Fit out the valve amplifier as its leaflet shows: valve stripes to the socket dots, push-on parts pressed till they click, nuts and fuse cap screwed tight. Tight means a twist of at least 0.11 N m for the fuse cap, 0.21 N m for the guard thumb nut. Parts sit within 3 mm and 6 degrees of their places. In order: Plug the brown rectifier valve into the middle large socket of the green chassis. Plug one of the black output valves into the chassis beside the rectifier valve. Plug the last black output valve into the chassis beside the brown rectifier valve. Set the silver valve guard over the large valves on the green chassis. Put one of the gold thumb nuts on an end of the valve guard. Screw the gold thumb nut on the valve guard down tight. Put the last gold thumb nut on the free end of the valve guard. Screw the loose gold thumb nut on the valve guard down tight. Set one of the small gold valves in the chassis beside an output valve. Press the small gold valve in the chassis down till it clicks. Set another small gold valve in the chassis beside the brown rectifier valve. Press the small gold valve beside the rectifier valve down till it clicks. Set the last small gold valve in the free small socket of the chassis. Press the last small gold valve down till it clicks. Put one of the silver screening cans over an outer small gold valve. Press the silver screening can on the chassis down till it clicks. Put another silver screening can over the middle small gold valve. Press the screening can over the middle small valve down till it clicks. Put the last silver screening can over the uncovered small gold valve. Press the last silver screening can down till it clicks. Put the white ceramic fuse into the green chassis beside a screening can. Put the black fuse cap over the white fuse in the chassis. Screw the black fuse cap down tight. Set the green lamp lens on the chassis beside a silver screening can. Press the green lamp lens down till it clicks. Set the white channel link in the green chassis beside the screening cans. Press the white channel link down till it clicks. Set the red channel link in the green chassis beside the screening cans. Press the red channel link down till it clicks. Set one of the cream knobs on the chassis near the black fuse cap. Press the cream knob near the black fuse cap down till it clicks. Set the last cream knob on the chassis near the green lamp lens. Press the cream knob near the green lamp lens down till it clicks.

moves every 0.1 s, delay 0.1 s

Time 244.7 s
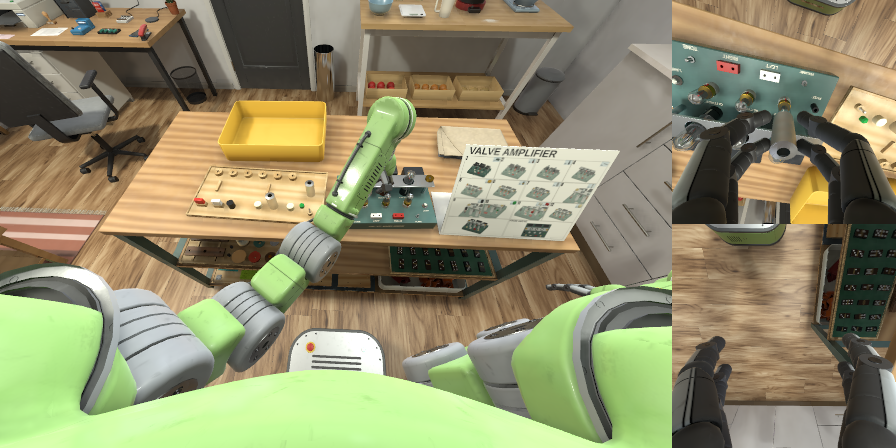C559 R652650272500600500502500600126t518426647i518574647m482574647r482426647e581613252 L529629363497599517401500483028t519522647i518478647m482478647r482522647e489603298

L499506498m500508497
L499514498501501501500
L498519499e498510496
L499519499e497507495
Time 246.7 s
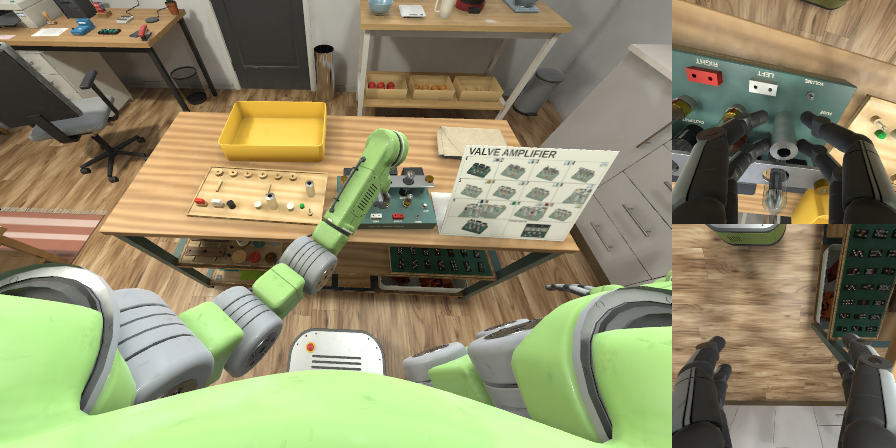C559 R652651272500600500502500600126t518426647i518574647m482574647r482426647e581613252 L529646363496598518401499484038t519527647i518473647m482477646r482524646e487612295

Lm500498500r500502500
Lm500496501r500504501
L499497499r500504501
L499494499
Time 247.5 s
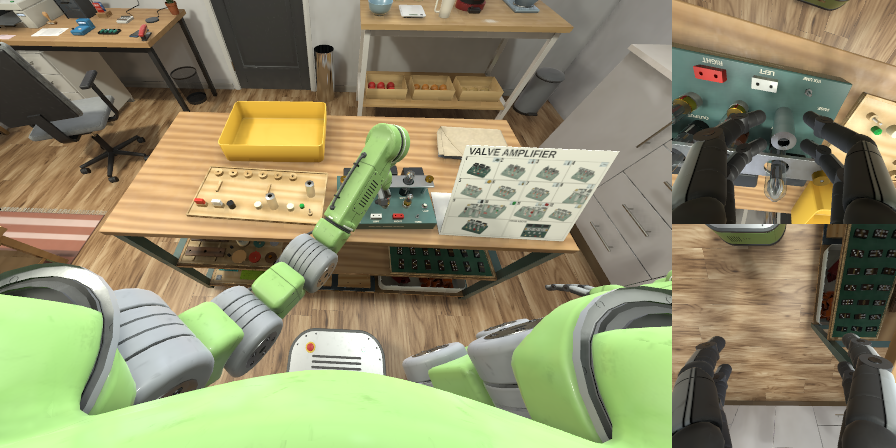C559 R652651273500600500502500600126t518426647i518574647m482574647r482426647e581613252 L528642363496598518401499484041t519528647i518472647m482472647r482528646e487610296

hold
L500499499500499499500t500498500i500502500m500501500r500499500
L500500499t500493500i500508500m500507500r500493500
L499502499t500488500i500512500m500512500r500489500
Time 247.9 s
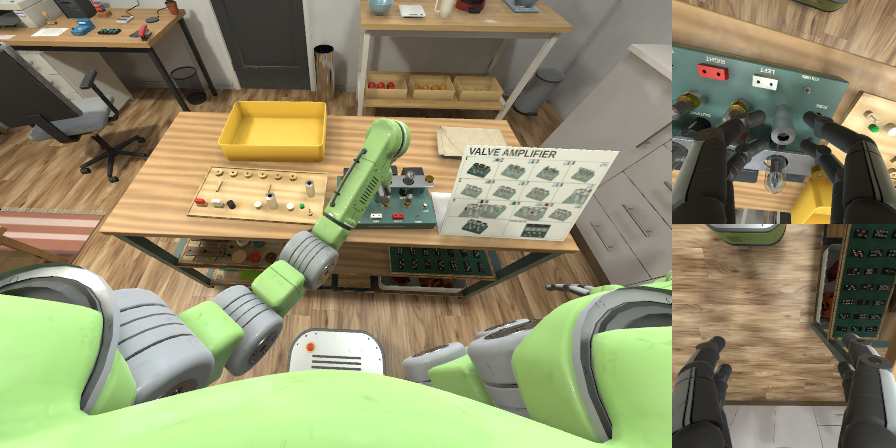C559 R652651272500600500502500600126t518426647i518574647m482574647r482426647e581613252 L529640363497598517401500484041t519528647i518472647m482471647r482528646e487609296

L499504499499500499500t500488500i500512500m500512500r500489500
L499506500i500507500m500512500r500489500
L499508500t500492497i500513495m500512496r500488496
L499512500t500481491i500528486m500527487r500472487
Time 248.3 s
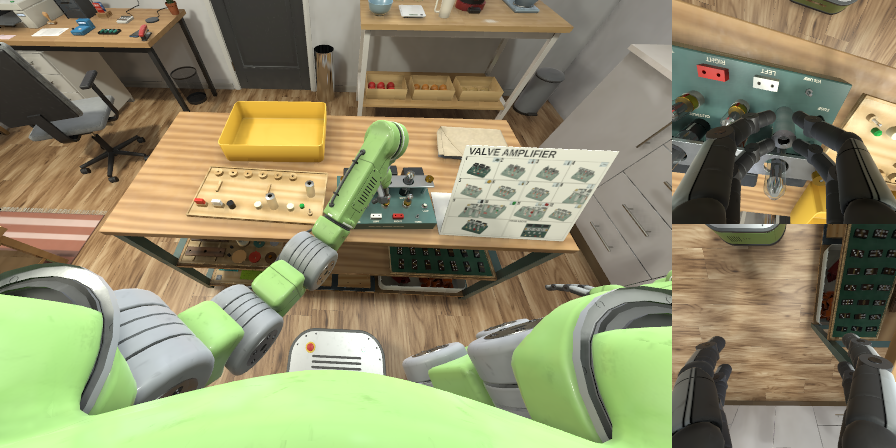C559 R652651273500600500502500600126t518426647i518574647m482574647r482426647e581613252 L529642364498599517401500483016t519515647i518484647m482482647r482518647e487610296

L499516499t500473485i500538476m500540475r500459476
L498515500t500479488i500528482m500539477r500460477
Lt500487493i500517490m500532484r500467484
Lt500494497i500508497m500523491r500476491
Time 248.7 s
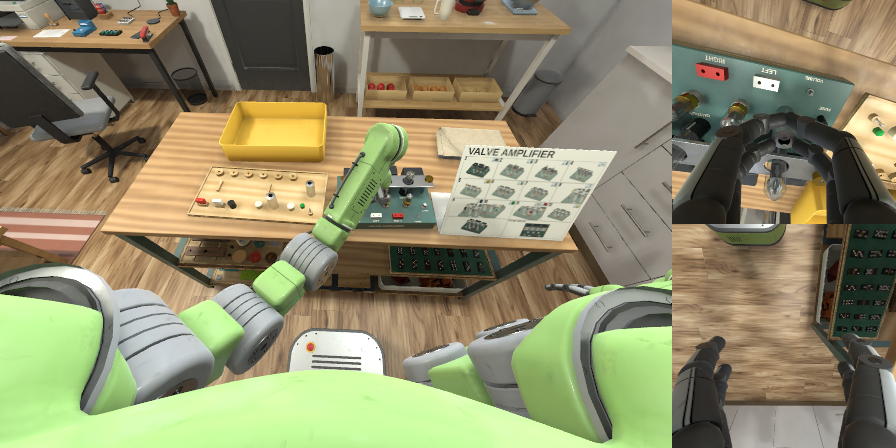C558 R652651273500600500502500600126t518426647i518574647m482574647r482426647e582614254 L529643365498598519401501483000t519507643i518497641m482483646r482518646e488611298

Lt500501500i500498501m500513496r500485496
L498515501t500507502i500491504m500505499r500493499
hold
Lt500501500i500499500m500511497r500487497
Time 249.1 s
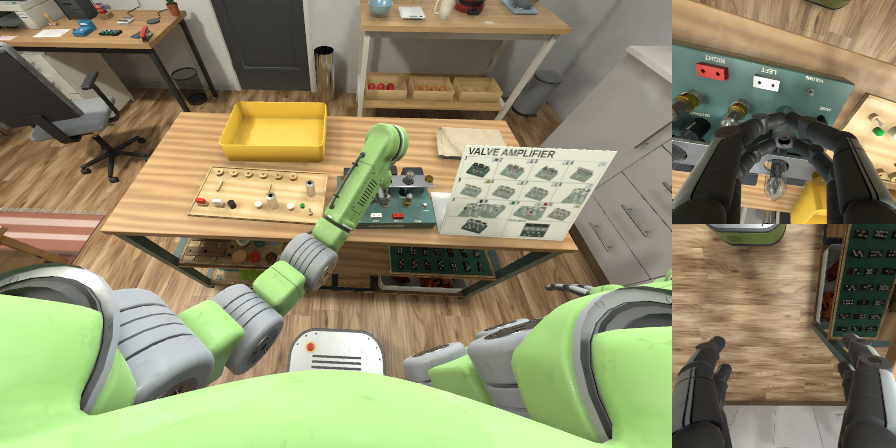C558 R652651273500600500502500600126t518426647i518574647m482574647r482426647e582614254 L529643365498598519401501483000t519509644i518494643m482483646r482519646e488611297

L498514500t500490495i500513493m500521492r500477492
L498506500t500494497i500509496m500515495r500483495
L498496499t500510501i500490502m500500499r500497499
L499487499498500500500t500522504i500475505m500488501r500510501
